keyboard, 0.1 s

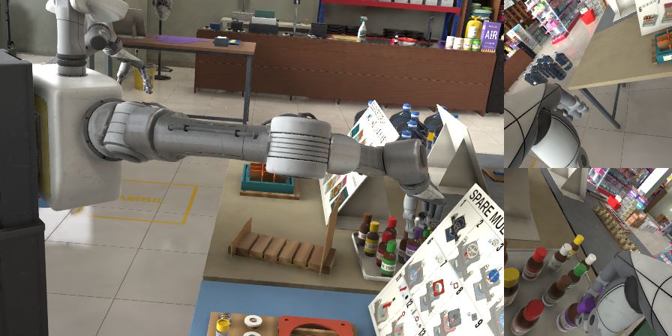R 427 545 1227, 1 100 0, 79 -1 61, 6, tips 16 35 134, 17 67 135, 7 48 78, -11 43 69. L -377 408 1941, 0 100 0, -79 0 -61, 104, tips 9 10 133, 25 -112 135, 7 -113 135, -11 -113 131. Base. Camera 655, 2 32 95, 100 -7 0

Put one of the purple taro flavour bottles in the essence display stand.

R> a3 r16 w3 x6 thumb 1 1 0 index 1 -1 -1 ring 0 0 -1
